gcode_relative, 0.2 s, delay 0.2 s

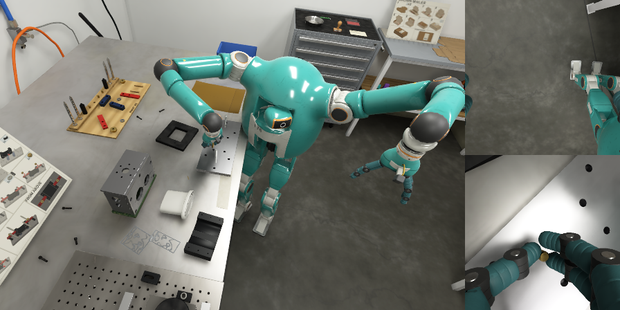R 298 -193 963, -38 -24 -89, -89 35 28, 0, tips 0 -10 146, 12 5 146, -12 10 147. L 352 435 1193, 1 1 -100, 0 -100 -1, 126, tips 0 75 145, 12 -74 147, -12 -74 147. Base. Camera 984 243 1804, -60 -29 -75, -51 86 8

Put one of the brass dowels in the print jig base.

T1 G91 G1 X0.4 Y0.7 Z-2.7 A0.0 B0.0 C0.0 S0.0
